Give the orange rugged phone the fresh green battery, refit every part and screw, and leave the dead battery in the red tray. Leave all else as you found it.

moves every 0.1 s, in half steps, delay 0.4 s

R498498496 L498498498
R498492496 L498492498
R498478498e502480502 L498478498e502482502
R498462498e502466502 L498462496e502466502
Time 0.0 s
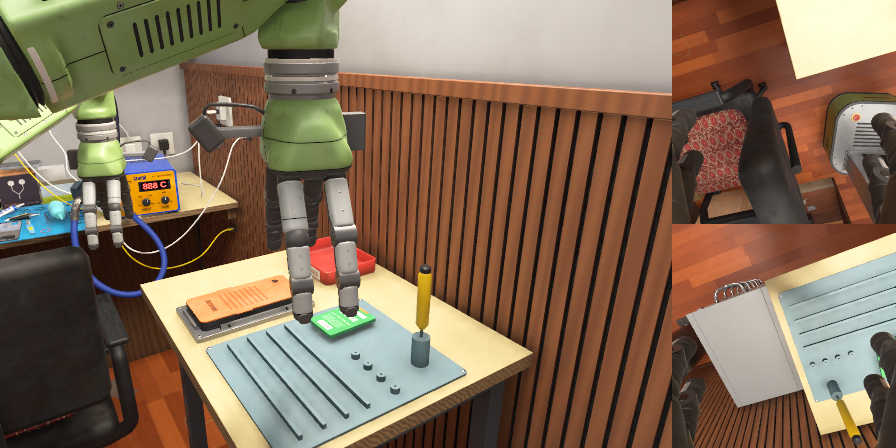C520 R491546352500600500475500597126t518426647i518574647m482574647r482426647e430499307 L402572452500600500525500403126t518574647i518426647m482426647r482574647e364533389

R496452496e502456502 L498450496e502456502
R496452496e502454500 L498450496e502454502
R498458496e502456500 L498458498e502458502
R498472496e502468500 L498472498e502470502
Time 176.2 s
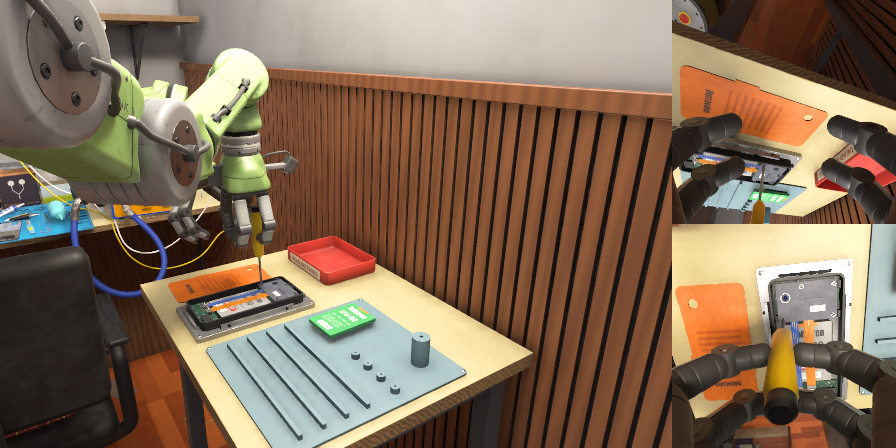C520 R463574435500600500556500417011t518486630i518513630m482506629r482494629e453522359 L443581466534590474561500579059t519538639i518462638m482462638r482538638e395517410

R510500498500430500500
R504496496500470500500
R500494496500502500500
R498492496500512500500
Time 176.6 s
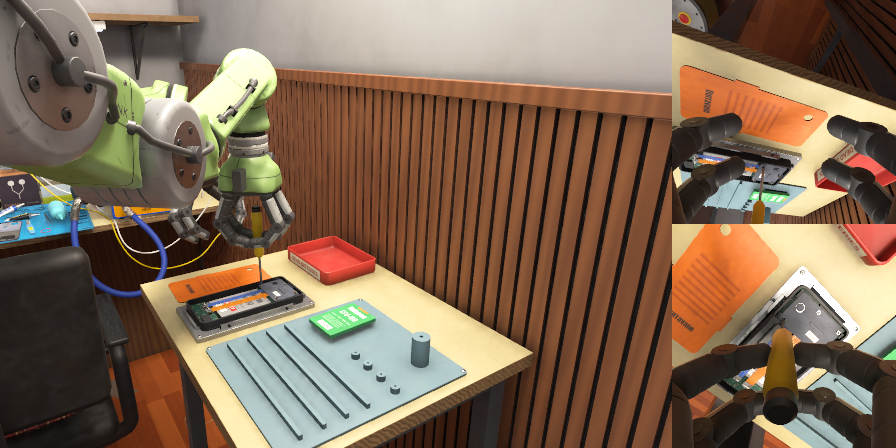C520 R467574434500600500599500488011t518486630i518513630m482506629r482494629e455521358 L443581466534590474561500579059t519538639i518462638m482462638r482538638e395517410

R498490498500510500500
R494494496500528500500
R490496496500554500500
R486498498500582500500
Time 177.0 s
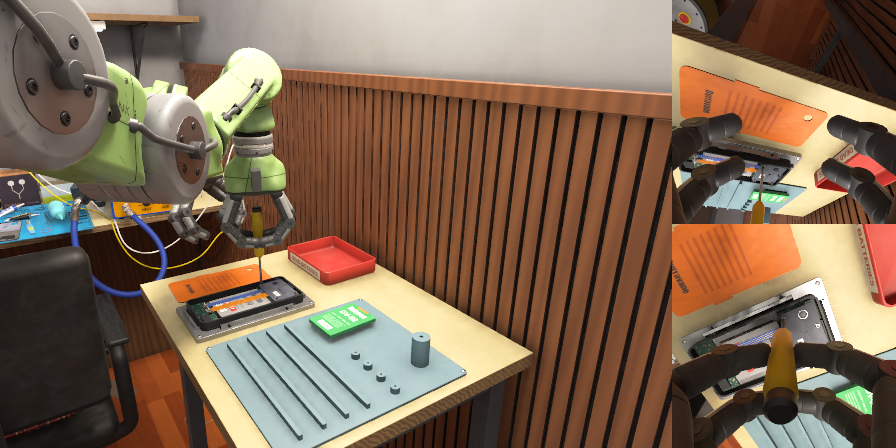C520 R468574434500600500599500516011t518486630i518513630m482506629r482494629e455520358 L443581466534590474561500579059t519538639i518462638m482462638r482538638e395517410

R482498502500602500500
R482498506500612500500
R484496508502616500500
R488496510502616500500
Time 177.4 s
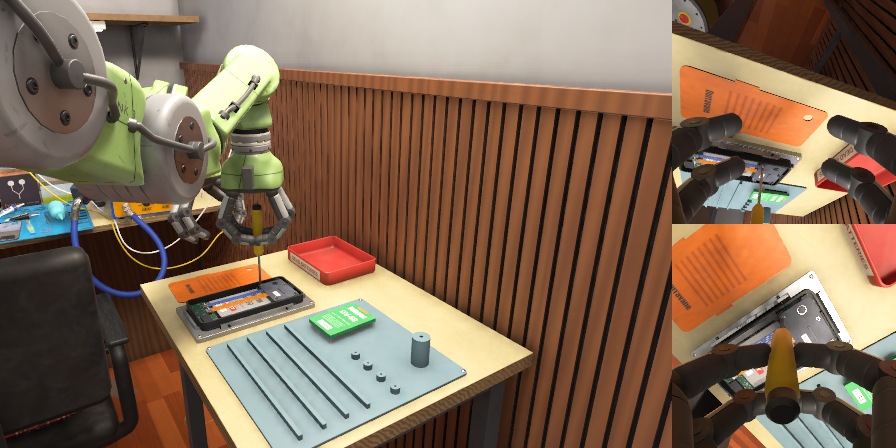C520 R467573433500600499600500494011t518486630i518513630m482506629r482494629e455521358 L443581466534590474561500579059t519538639i518462638m482462638r482538638e395517410

R490496514500616500500
R494498514500616500500
R498498516500616500500
R502498516500614500500
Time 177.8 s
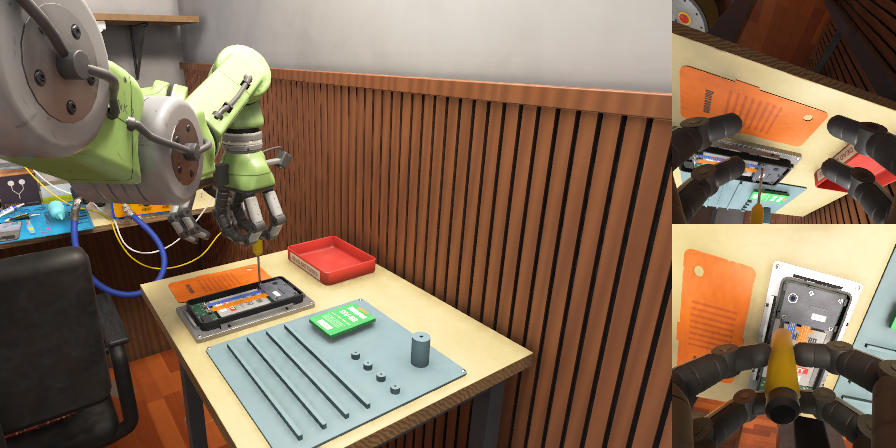C520 R463573435500600500566500425011t518486630i518513630m482506629r482494629e453521359 L443581466534590474561500579059t519538639i518462638m482462638r482538638e395517410

R506496516500616500500
R510498512500616500500
R512498510500616500500
R516496508502616498500
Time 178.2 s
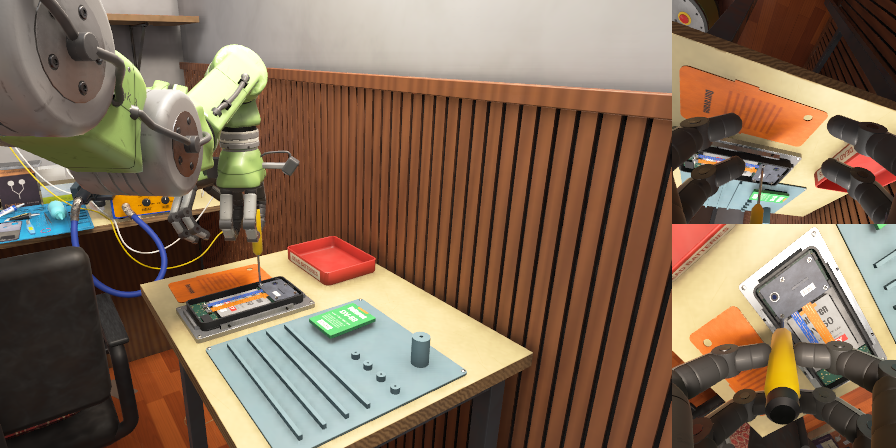C520 R462573439500600500487500401011t518486630i518513630m482506629r482494629e453519362 L443581466534590474561500579059t519538639i518462638m482462638r482538638e395517410

R518496504502614498500
R520498499500614500500
R520498497500616500500
R520498493500616500500
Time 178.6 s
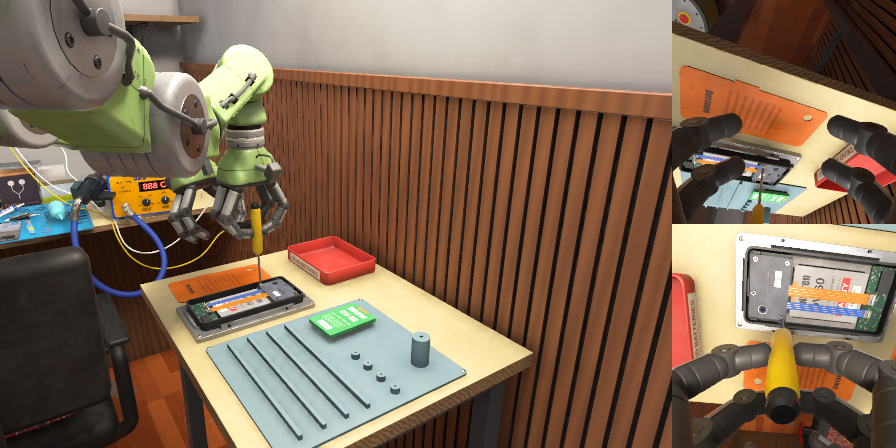C520 R464573442499600500417499444011t518486630i518513630m482506629r482494629e454516366 L443581466534590474561500579059t519538639i518462638m482462638r482538638e395517410

R518496488500616500500
R514496484500616500500
R512498482500612500500
R508498482500594500500
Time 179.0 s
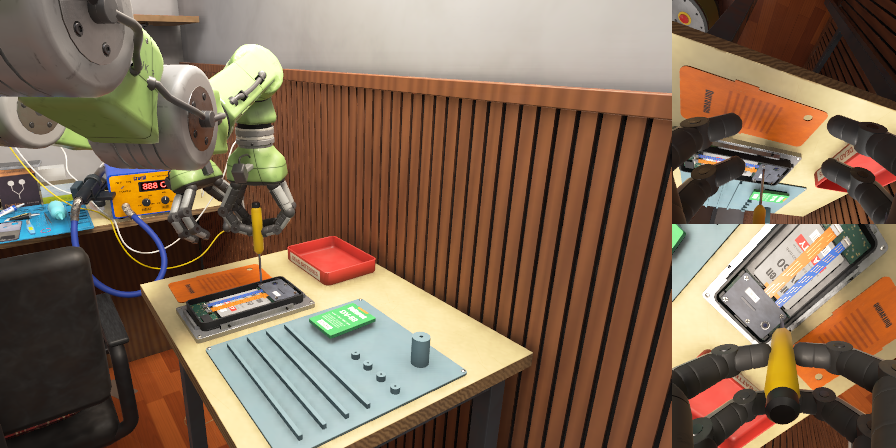C520 R468573443500600500406500535011t518486630i518513630m482506629r482494629e456515366 L443581466534590474561500579059t519538639i518462638m482462638r482538638e395517410

R506498484500570500500
R502498490500540500500
hold
hold
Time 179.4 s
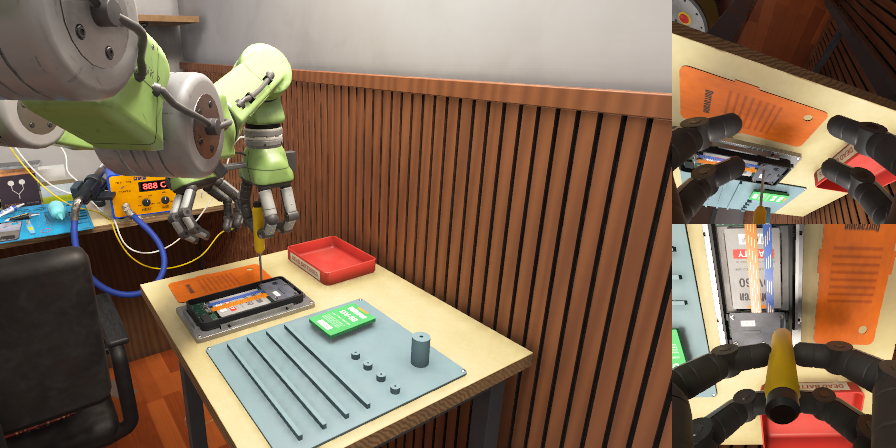C520 R471572441500600500454500589011t518486630i518513630m482506629r482494629e457517365 L443581466534590474561500579059t519538639i518462638m482462638r482538638e395517410

hold
hold
hold
hold
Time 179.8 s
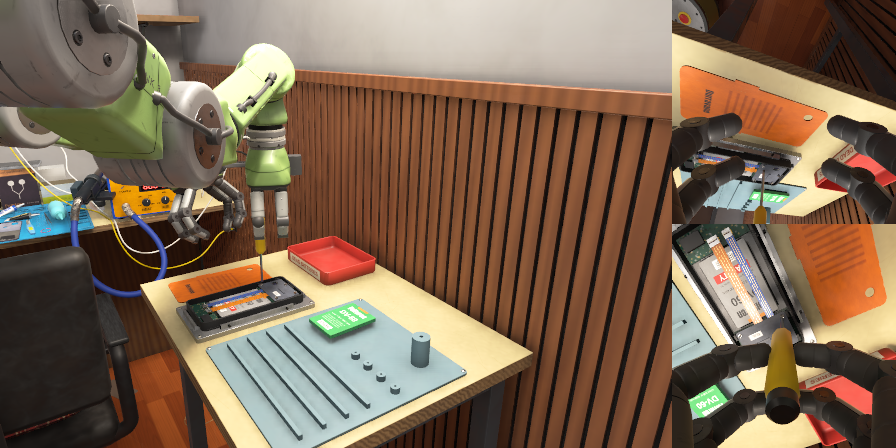C520 R472572439500600500487500599011t518486630i518513630m482506629r482494629e458518364 L443581466534590474561500579059t519538639i518462638m482462638r482538638e395517410

R498500496
R498502496
R498504496
R498504496
R498504496
R500504496
hold
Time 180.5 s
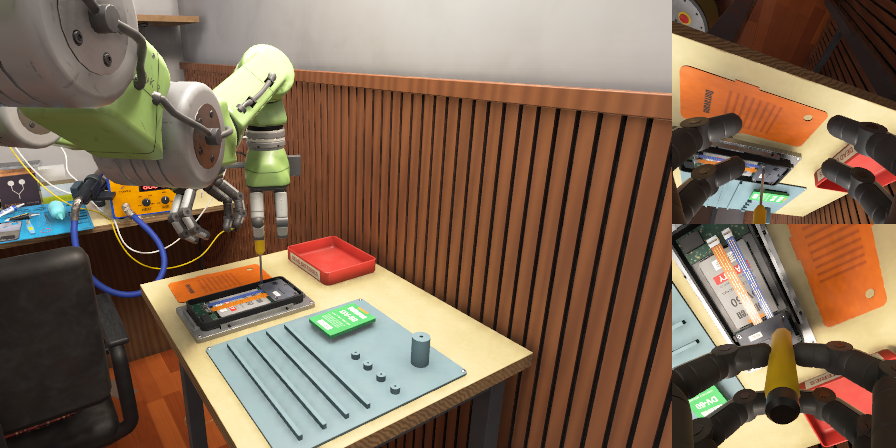C520 R472573439500600500486500599011t518486630i518513630m482506629r482494629e458518364 L443581466534590474561500579059t519538639i518462638m482462638r482538638e395517410

hold
hold
R496500500502474500500
R494500504502444500500
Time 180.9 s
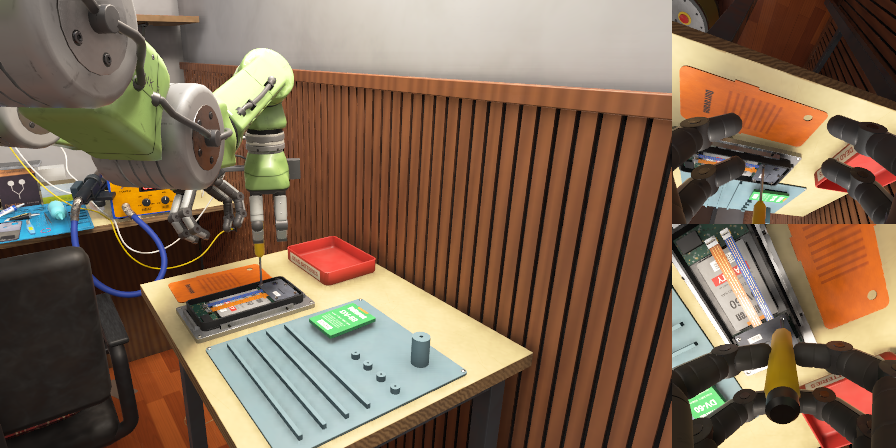C520 R472574439500600500486500599011t518486630i518513630m482506629r482494629e458519364 L443581466534590474561500579059t519538639i518462638m482462638r482538638e395517410

R492500506500416498500
R488500510500394498500
R486500510500384500500
R484500506500382500500
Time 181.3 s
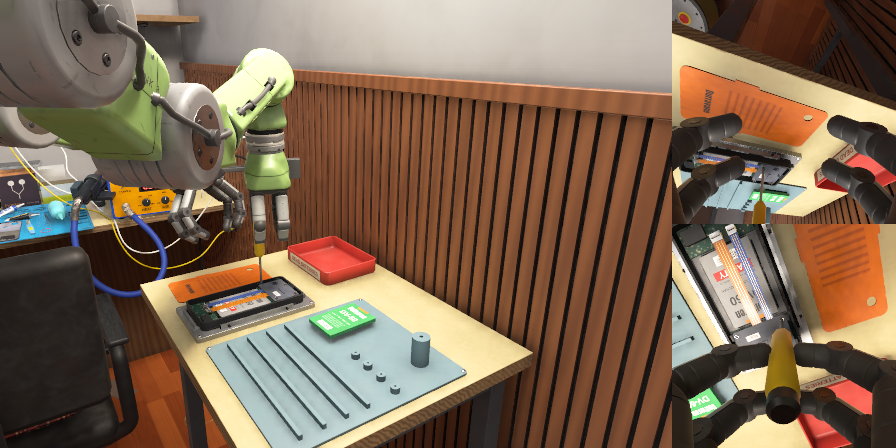C520 R471574440500600500473500596011t518486630i518513630m482506629r482494629e458519364 L443581466534590474561500579059t519538639i518462638m482462638r482538638e395517410

R482500502500382500500
R482500498500382500500
R482500494500382500500
R482500490500382500500
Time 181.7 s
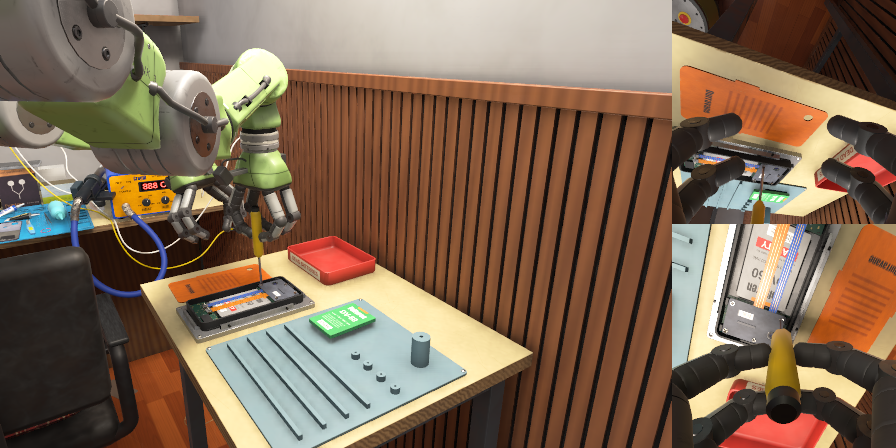C520 R469574442500600500414500551011t518486630i518513630m482506629r482494629e457516366 L443581466534590474561500579059t519538639i518462638m482462638r482538638e395517410

R484500486500384500500
R486500484502384502500e494516488
R488500482500382502500e496518486
R493500480500382500500e496516486
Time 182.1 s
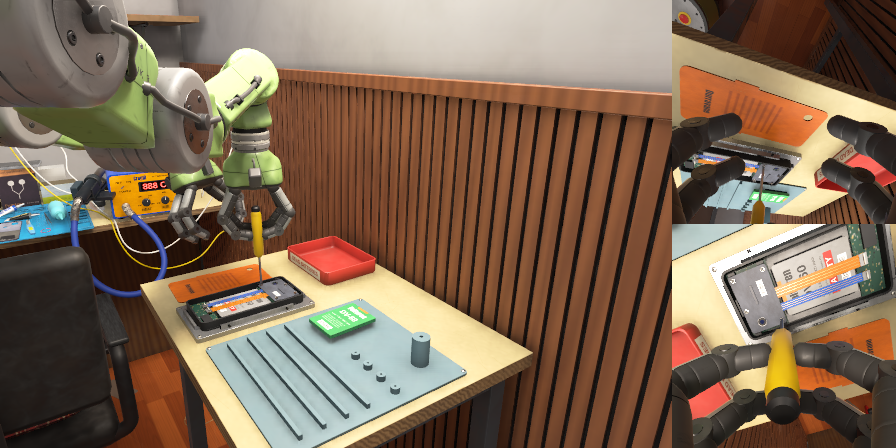C520 R465574442500600500410500457011t518486630i518513630m482506629r482494629e454516365 L443581466534590474561500579059t519538639i518462638m482462638r482538638e395517410

R497500478500382500500e498514484
R501500478500382500500e500512486
R505500478500382500500e502512486
R509500480500382500500
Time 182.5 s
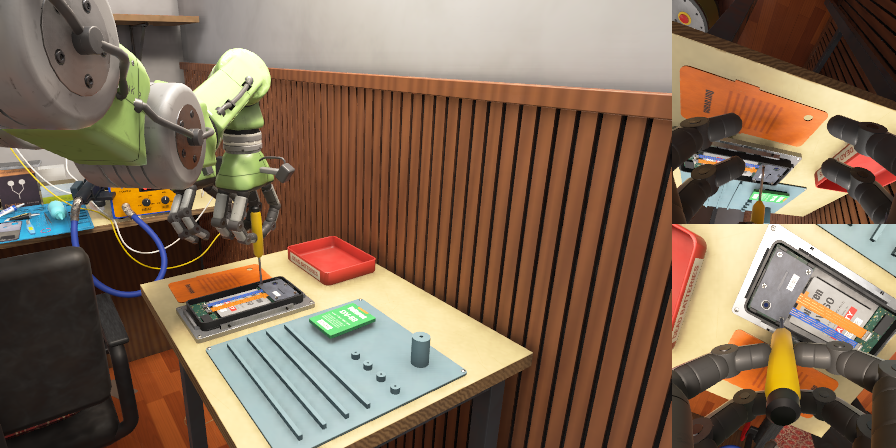C520 R463574439500600500463500407011t518486630i518513630m482506629r482494629e453519363 L443581466534590474561500579059t519538639i518462638m482462638r482538638e395518410

R512500482500382500500
R514500486500382502500
R516500488500382502500
R518500492500386500500
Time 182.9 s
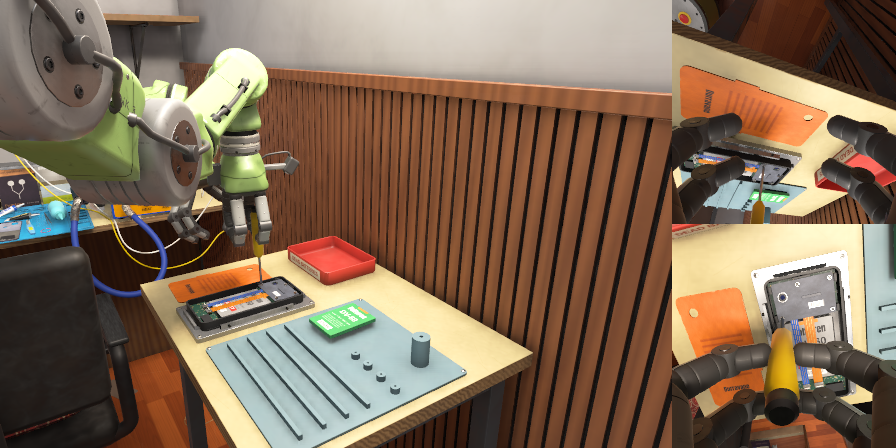C520 R463574435500600500556500417011t518486630i518513630m482506629r482494629e453522359 L443581466534590474561500579059t519538639i518462638m482462638r482538638e395517410

R516500496500404500500
R510498498500430500500
R504496496500470500500
R500494496500504500500
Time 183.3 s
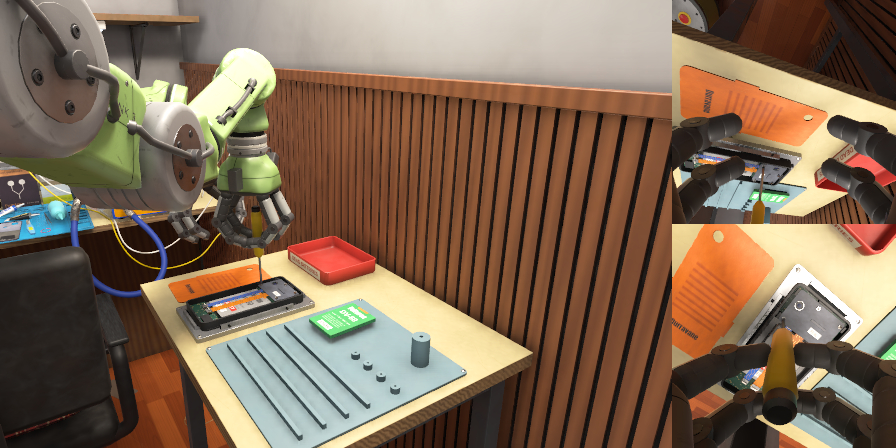C520 R466574434500600500598500479011t518486630i518513630m482506629r482494629e454522358 L443581466534590474561500579059t519538639i518462638m482462638r482538638e395517410

R498492498500512500500
R498490498500510500500
R494492496500528500500
R490496496500554500500
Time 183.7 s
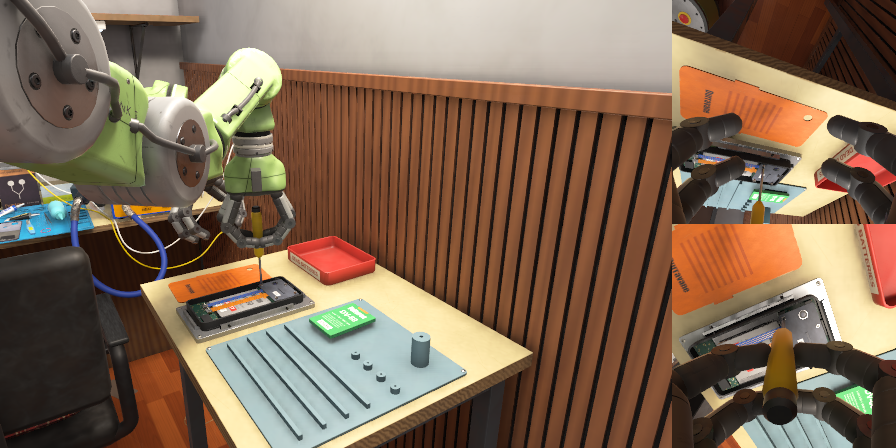C520 R468574433500600500598500518011t518486630i518513630m482506629r482494629e455521358 L443581466534590474561500579059t519538639i518462638m482462638r482538638e395517410

R486498498500582500500
R484496502500602500500
R482498504500612500500
R484498506500616500500
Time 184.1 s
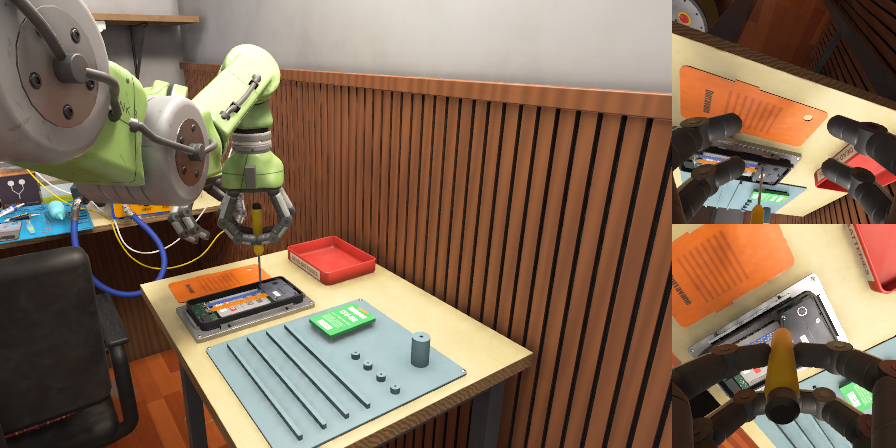C520 R467573433500600500600500500011t518486630i518513630m482506629r482494629e455521358 L443581466534590474561500579059t519538639i518462638m482462638r482538638e395517410

R486496510500616500500
R490498514500616500500
R494498516500616498500
R498498516502614498500
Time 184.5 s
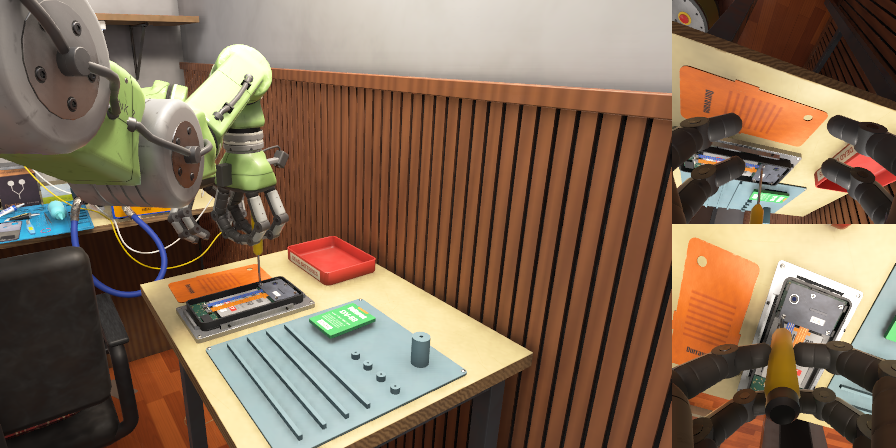C520 R464573434500600499574500432011t518486630i518513630m482506629r482494629e454522359 L443581466534590474561500579059t519538639i518462638m482462638r482538638e395517410

R500496516502616500500
R506496514502616500500
R510496512500616500500
R514498510500616500500
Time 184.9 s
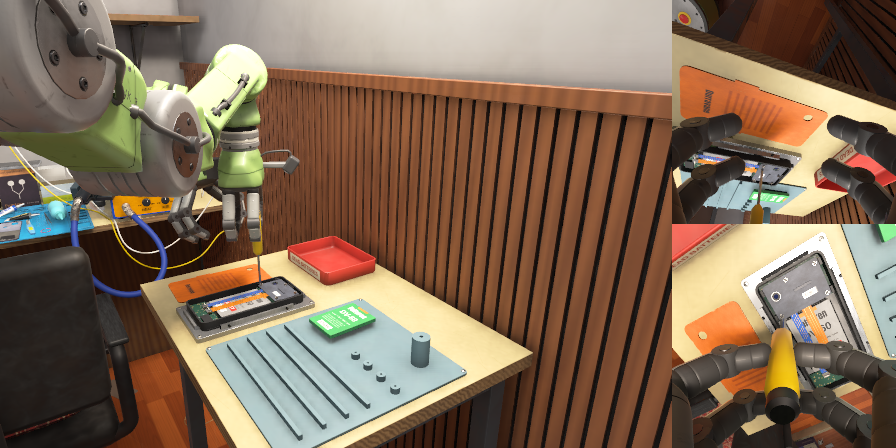C520 R462573438500600499498499400011t518486630i518513630m482506629r482494629e453520362 L443581466534590474561500579059t519538639i518462638m482462638r482538638e395517410

R516498508500614500500
R518498504502614500500
R520498501502616500500
R520496497500616500500
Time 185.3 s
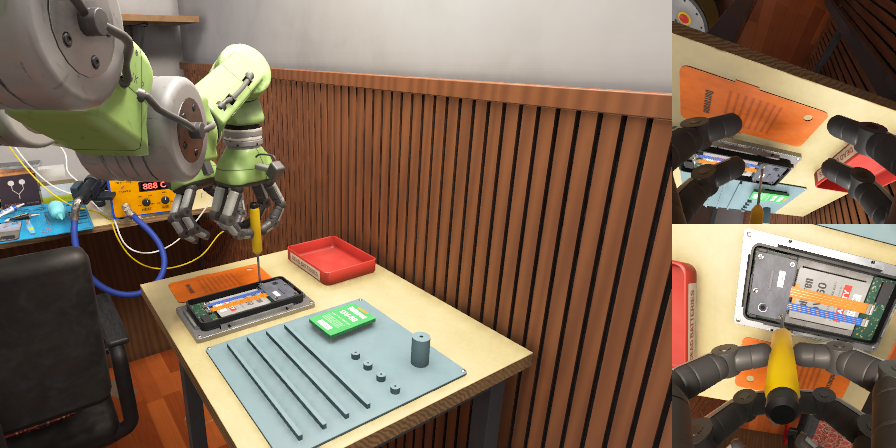C520 R463572442500600500423500436011t518486630i518513630m482506629r482494629e454517365 L443581466534590474561500579059t519538639i518462638m482462638r482538638e395517410

R518496492500616500500
R518496488500616500500
R516498484500616500500
R512498482500612500500
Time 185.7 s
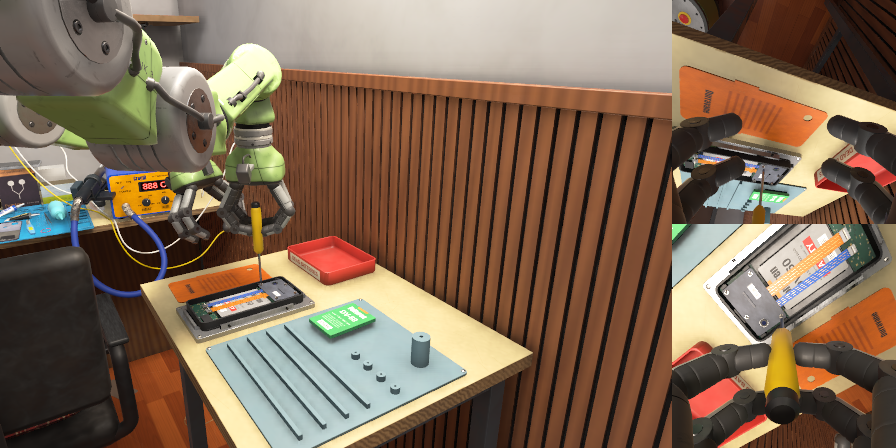C520 R467572443500600500401500515011t518486630i518513630m482506629r482494629e455515366 L443581466534590474561500579059t519538639i518462638m482462638r482538638e395517410

R508498482500594500500
R506496486500570500500
R502498490500540500500
hold
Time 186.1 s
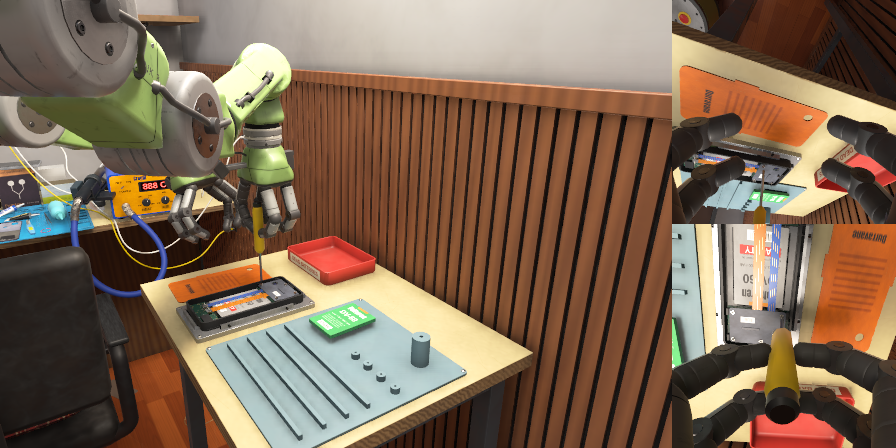C520 R471572441500600500446500584011t518486630i518513630m482506629r482494629e457516365 L443581466534590474561500579059t519538639i518462638m482462638r482538638e395517410

hold
hold
hold
hold
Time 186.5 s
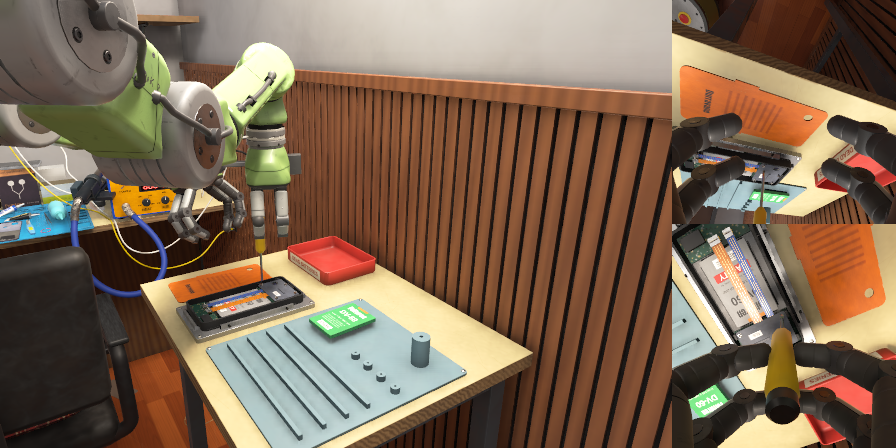C520 R472572439500600500486500599011t518486630i518513630m482506629r482494629e458518364 L443581466534590474561500579059t519538639i518462638m482462638r482538638e395517410

hold
R498500496
R498502496
R498504496
R498504496
R498504496
R500504496
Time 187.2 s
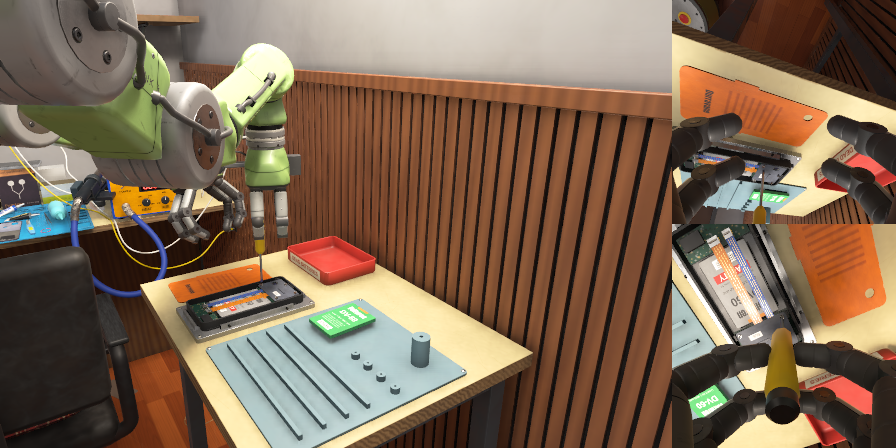C520 R472573439500600500486500599011t518486630i518513630m482506629r482494629e458518363 L443581466534590474561500579059t519538639i518462638m482462638r482538638e395517410

hold
hold
hold
R496500500500474500500
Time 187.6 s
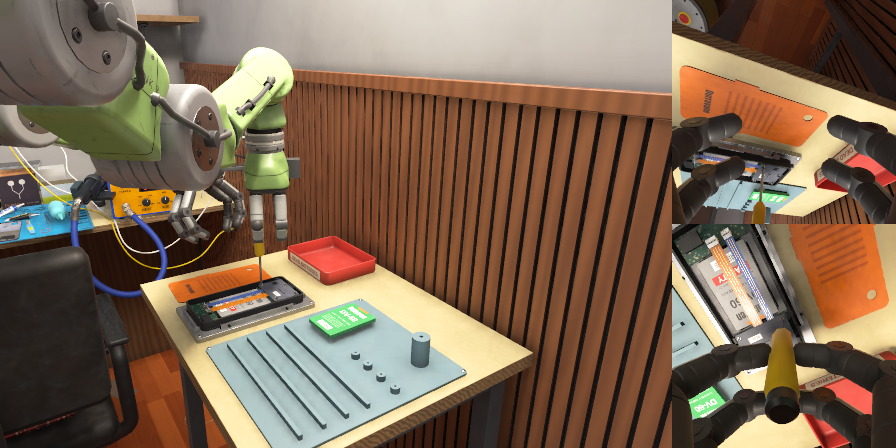C520 R472574439500600500486500599011t518486630i518513630m482506629r482494629e457519363 L443581466534590474561500579059t519538639i518462638m482462638r482538638e395517410

R494500504500444500500
R492500508500414500500
R488500510500394500500
R486500508500386500500
R484500506502384500500
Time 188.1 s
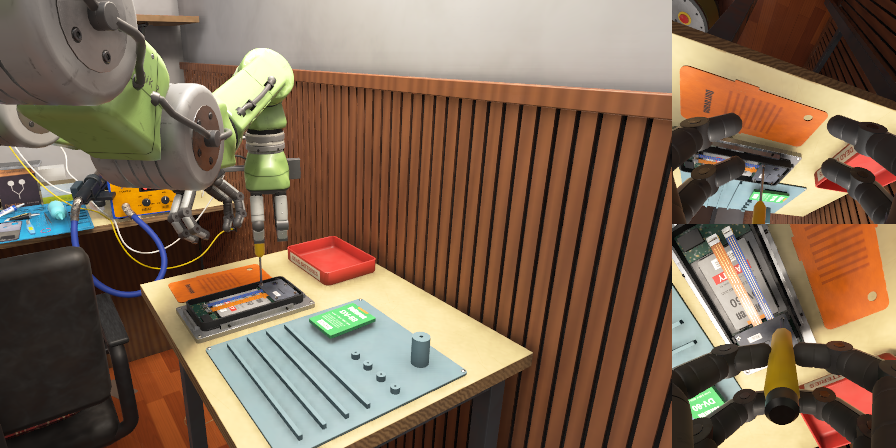C520 R471574440500600500473500596011t518486630i518513630m482506629r482494629e457518364 L443581466534590474561500579059t519538639i518462638m482462638r482538638e395517410

R482500502502382500500
R482500498500382500500
R480500493500382500500
R482500492500382500500
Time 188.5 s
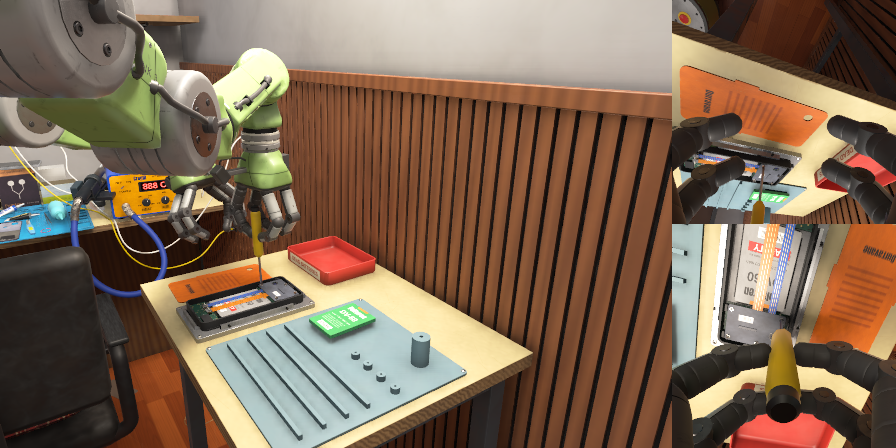C520 R469574442500600500420500560011t518486630i518513630m482506629r482494629e457516366 L443581466534590474561500579059t519538639i518462638m482462638r482538638e395517410

R484500488500382500500e492514490
R486500484500382500500e494518488
R489500480500382500500e494518484
R493498478500384502500e496514484
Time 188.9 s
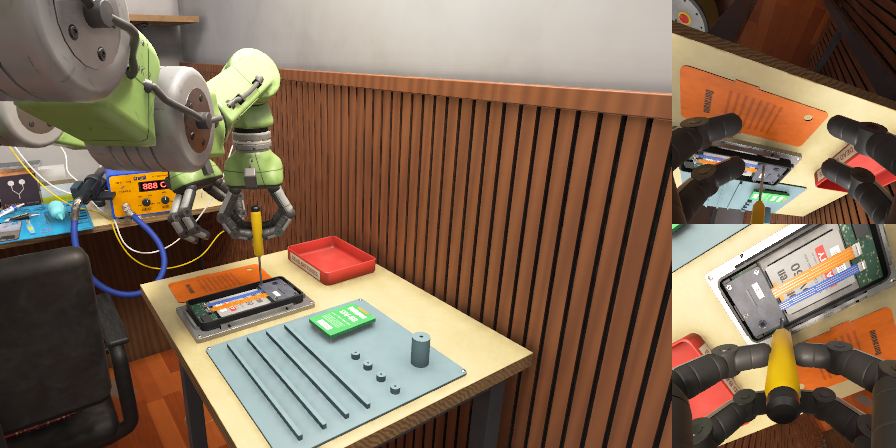C520 R466574442500600500402500478011t518486630i518513630m482506629r482494629e455515366 L443581466534590474561500579059t519538639i518462638m482462638r482538638e395517410

R497500478500384502500e498514484
R501500478500382500500e500514486
R505500480500382500500
R509500480500382500500
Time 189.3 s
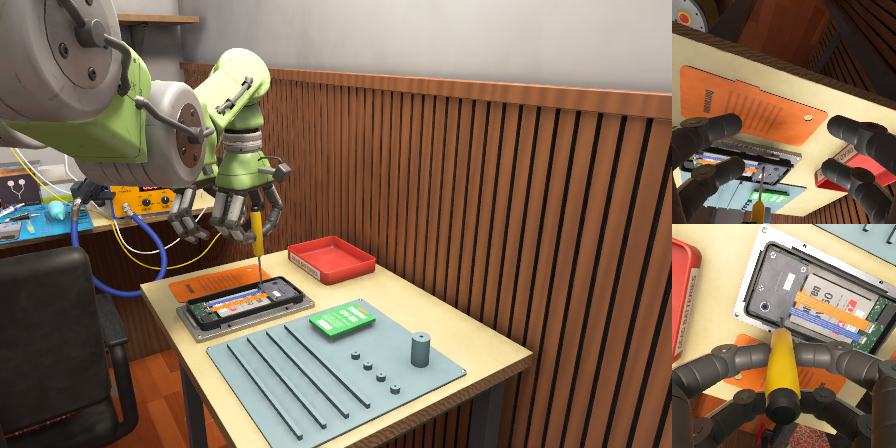C520 R463574440500600500454500411011t518486630i518513630m482506629r482494629e453519363 L443581466534590474561500579059t519538639i518462638m482462638r482538638e395517410

R512500482500382500500
R514500486500382500500
R516500490500382500500
R518500492500386500500
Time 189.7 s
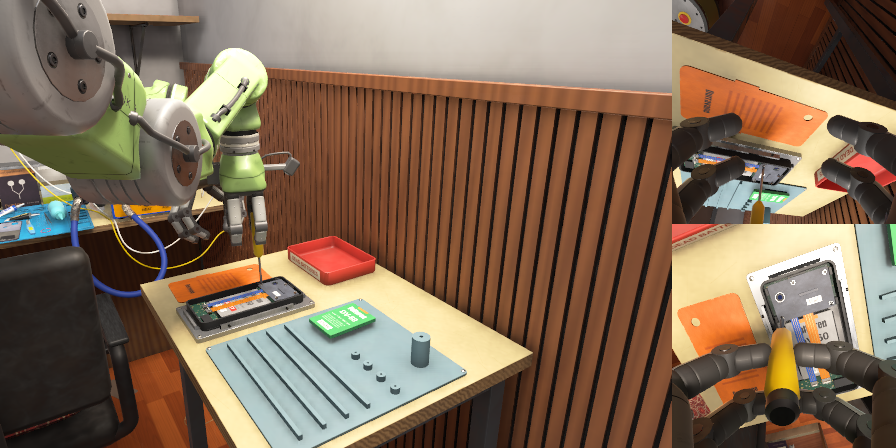C520 R463574436500600500537500407011t518486630i518513630m482506629r482494629e453522360 L443581466534590474561500579059t519538639i518462638m482462638r482538638e395517410

R516500494500404500500
R510498496500430500500
R504496498498470500500
R500494498500502500500
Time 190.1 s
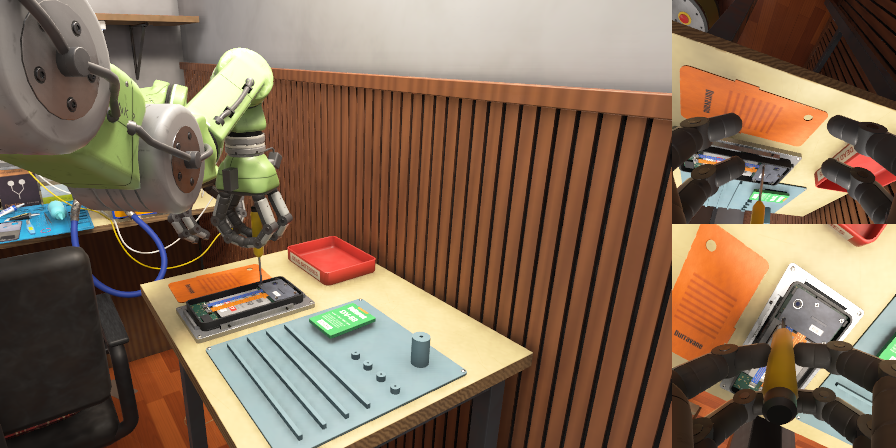C520 R466574434501600500595500468011t518486630i518513630m482506629r482494629e454523358 L443581466534590474561500579059t519538639i518462638m482462638r482538638e395517410

R498492498500512500500
R498492496500510500500
R494492496500528500500
R490496496500554500500
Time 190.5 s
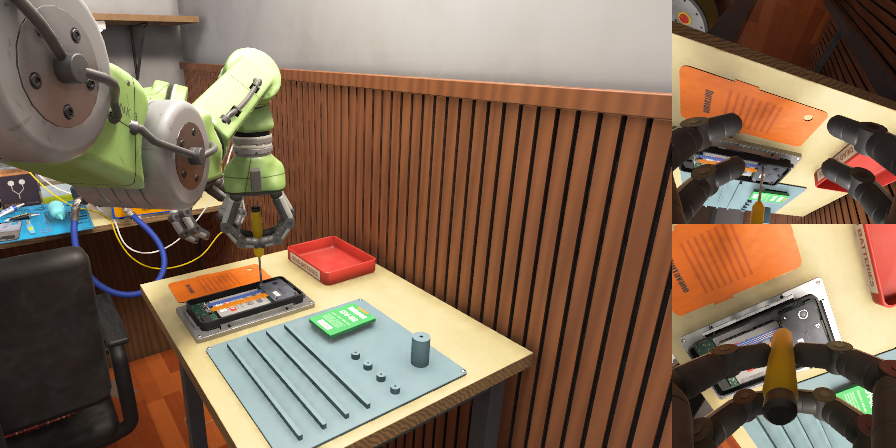C520 R468574433501600500598499519011t518486630i518513630m482506629r482494629e455521358 L443581466534590474561500579059t519538639i518462638m482462638r482538638e395517410

R486498498500582500500
R482498502502602500500
R482498504502612500500
R484496508500616500500
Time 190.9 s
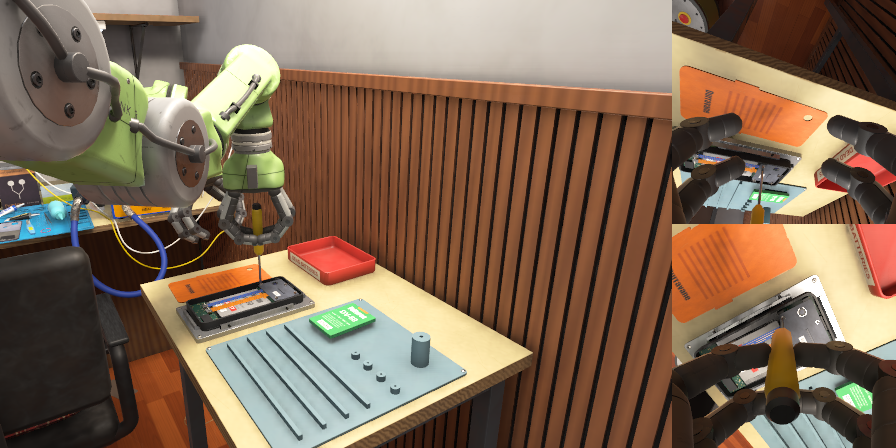C520 R467573433500600500600500506011t518486630i518513630m482506629r482494629e455521358 L443581466534590474561500579059t519538639i518462638m482462638r482538638e395517410

R486496510500616500500
R490498514500616500500
R494498516500616500500
R498496516502614500500
